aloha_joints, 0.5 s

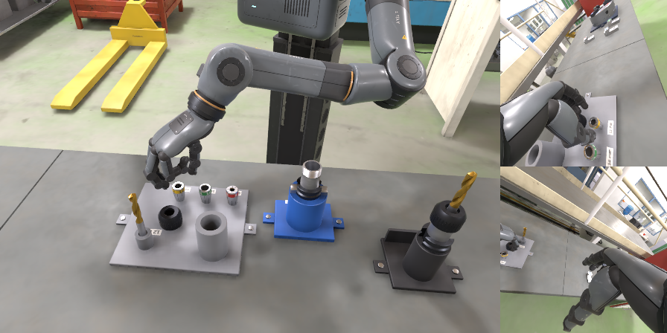R joints 62 72 -21 99 -108 95 -148, 560 -231 343, 0 0 -100, 100 0 0, 96, tips 17 -13 122, 29 106 124, 6 107 125, -18 107 121. L joints 48 37 -45 97 44 -68 28, 649 54 78, 0 -1 -100, -87 49 0, 42, tips 17 -18 124, 26 -76 125, 6 -76 124, -13 -40 67. Torso joints 672. Base. Camera 1011 411 519, -66 -37 -65, -50 87 2
[0.832, 0.644, -0.794, 1.696, 0.764, -1.191, 0.486, 0.44, 0.017, -0.018, 0.124, 0.026, -0.076, 0.125, 0.006, -0.076, 0.124, -0.013, -0.040, 0.067, 1.073, 1.260, -0.370, 1.734, -1.884, 1.666, -2.576, 1.00, 0.017, -0.013, 0.122, 0.029, 0.106, 0.124, 0.006, 0.107, 0.125, -0.018, 0.107, 0.121, 0.672, 0.000, 0.000, 0.000]

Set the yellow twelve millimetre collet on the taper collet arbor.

[0.799, 0.617, -0.825, 1.653, 0.720, -1.133, 0.483, 0.26, 0.017, -0.026, 0.124, 0.025, -0.067, 0.125, 0.006, -0.067, 0.124, -0.013, -0.041, 0.066, 1.073, 1.261, -0.370, 1.734, -1.884, 1.666, -2.576, 1.00, 0.017, -0.013, 0.122, 0.029, 0.106, 0.124, 0.006, 0.107, 0.125, -0.018, 0.107, 0.121, 0.672, 0.000, 0.000, 0.000]
